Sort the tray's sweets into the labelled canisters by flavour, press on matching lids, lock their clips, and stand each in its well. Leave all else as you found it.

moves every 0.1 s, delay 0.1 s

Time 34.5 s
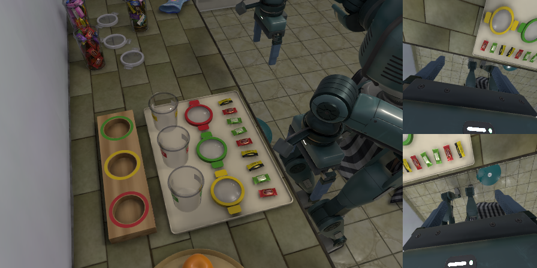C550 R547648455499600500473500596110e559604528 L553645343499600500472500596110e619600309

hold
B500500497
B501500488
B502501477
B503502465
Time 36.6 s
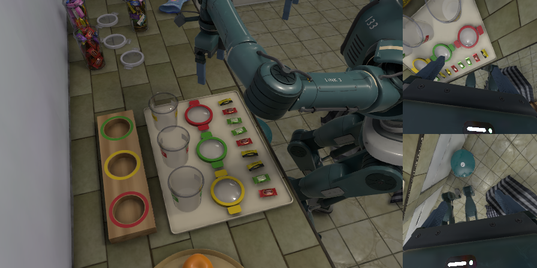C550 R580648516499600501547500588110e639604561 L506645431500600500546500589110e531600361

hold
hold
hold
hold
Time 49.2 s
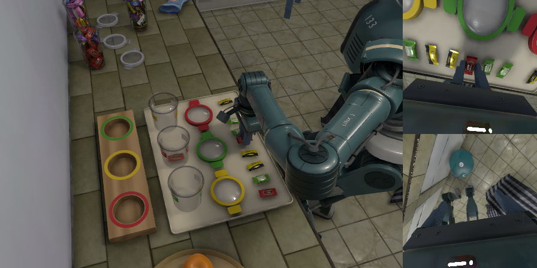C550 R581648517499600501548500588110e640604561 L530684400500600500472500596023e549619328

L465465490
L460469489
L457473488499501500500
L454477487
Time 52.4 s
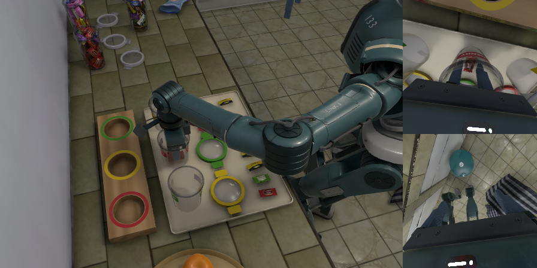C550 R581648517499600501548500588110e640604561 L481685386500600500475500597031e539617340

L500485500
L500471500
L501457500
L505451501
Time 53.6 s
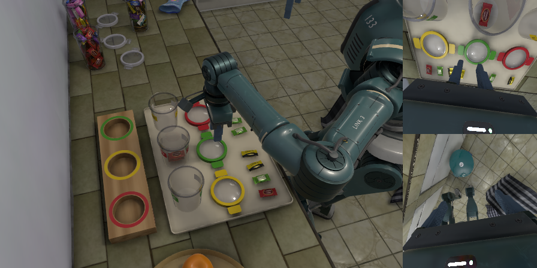C550 R581648517499600501548500588110e640604561 L514669389499600500480500598031e554619324

L541535503
L537531503501502499500
L529524502
L520516501500501500500
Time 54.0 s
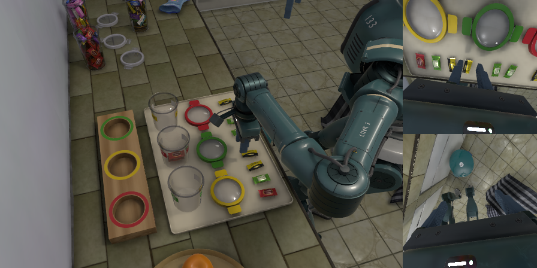C550 R581648517499600501548500588110e640604561 L531684390500600500483500599031e560622320

L510508501
L503503501
hold
hold
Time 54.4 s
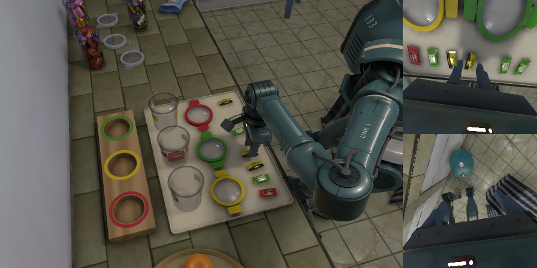C550 R581648517499600501548500588110e640604561 L535687390500600500484500599031e560622320

L500505499500500500504
L500511499
L500512499
L501509500
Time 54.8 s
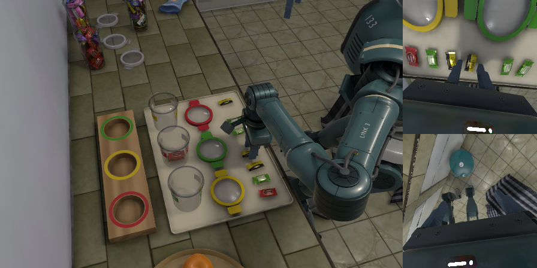C550 R581648517499600501548500588110e640604561 L535690390500600500484500599035e560622320

L501505500
hold
hold
L500500500500500500482
hold
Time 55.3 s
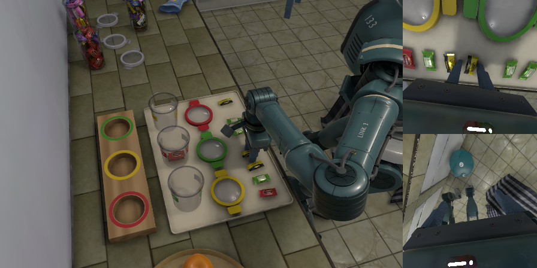C550 R581648517499600501548500588110e640604561 L535692390500600500484500599035e560622320

hold
hold
hold
hold
L499498500500500500492
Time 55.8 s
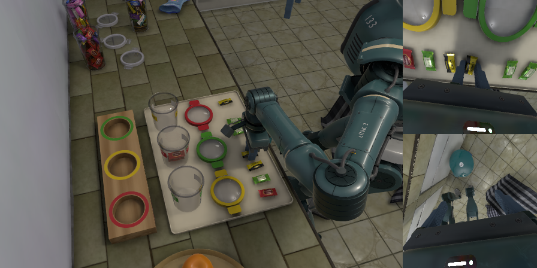C550 R581648517499600501548500588110e640604561 L535692390500600500484500599023e560622320

L498486501
L494473503
L482466508500499500500
L469465515500498499500
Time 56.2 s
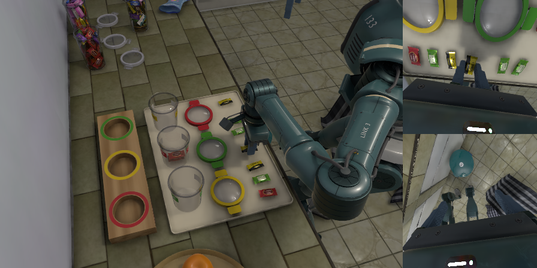C550 R581648517499600501548500588110e640604561 L532682392499600500483500599022e558621321

Re500500500 L461469519e471485523
L457473520500499500500e470483527
L455474521500498501500e472483528
L455477522e473483531
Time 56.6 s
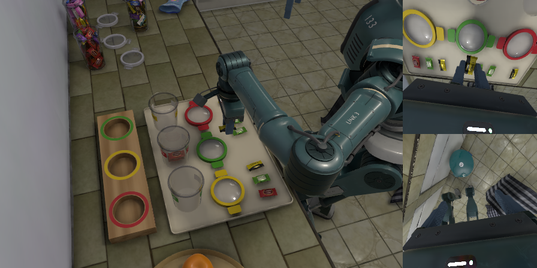C550 R581648517499600501548500588110e640604561 L513669400501600500480500598022e545615332

L453481522500498501500
L452485522500498501500
L451491523500498501500
L451494523500498501500
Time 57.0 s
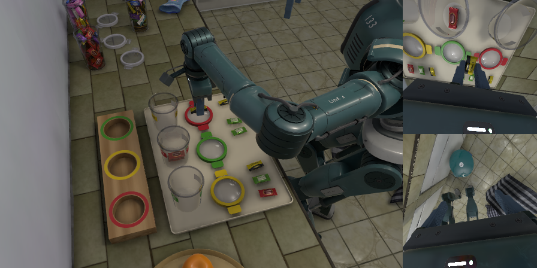C550 R581648517499600501548500588110e640604561 L492662410501600500478500597022e534609348

L453498522
L457500520500499501500
L466501516
L477501510500499501500
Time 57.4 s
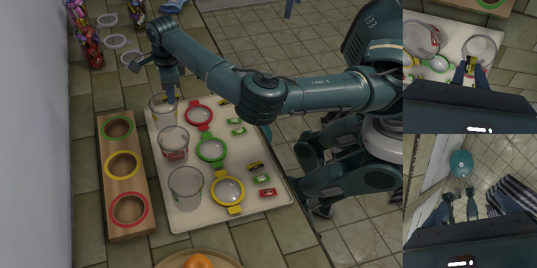C550 R581648517499600501548500588110e640604561 L474661419501600500476500597022e527608366

L488501504
L496501501
hold
hold
L500510499
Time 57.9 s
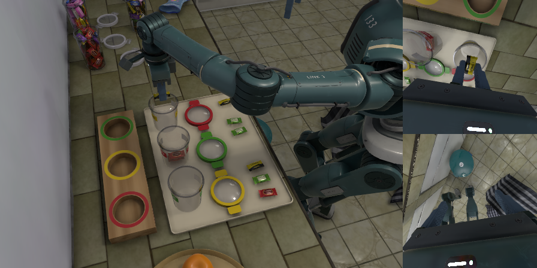C550 R581648517499600501548500588110e640604561 L471661420500600500475500597022e526609369

L500521499
L500531499e499508499
L500536500
L501536500
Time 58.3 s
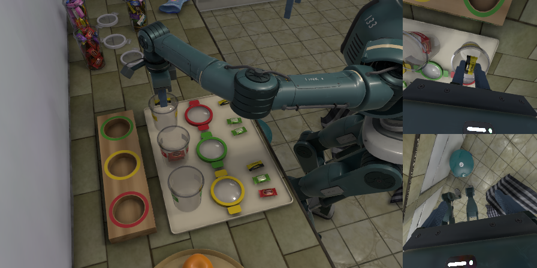C550 R581648517499600501548500588110e640604561 L471671420500600500475500597022e526613369

L501532500
L500524500
L500516500
L500508500
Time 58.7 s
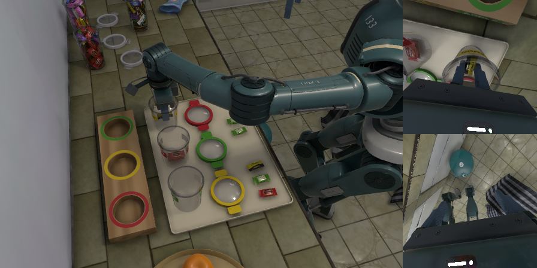C550 R581648517499600501548500588110e640604561 L471684420500600500475500597022e525617369

hold
hold
L500499500500500500510
L500499500500500500509
